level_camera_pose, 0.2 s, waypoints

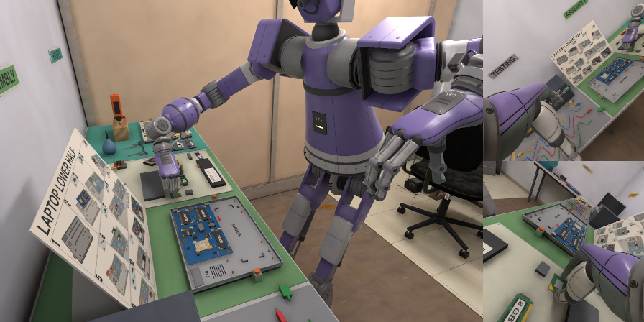R -231 513 846, -1 100 0, 40 0 -92, 13, tips 15 26 125, 15 65 126, 6 44 74, -10 40 66. L 245 212 380, 0 100 0, 98 0 19, 96, tips 15 12 123, 21 -106 124, 4 -106 125, -13 -107 122. Base. Camera 528, 0 43 90, 100 1 0
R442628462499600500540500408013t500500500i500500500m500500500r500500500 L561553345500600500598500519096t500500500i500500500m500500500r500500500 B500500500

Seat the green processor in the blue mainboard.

R442629462499600500540500408005t500506500i501495500
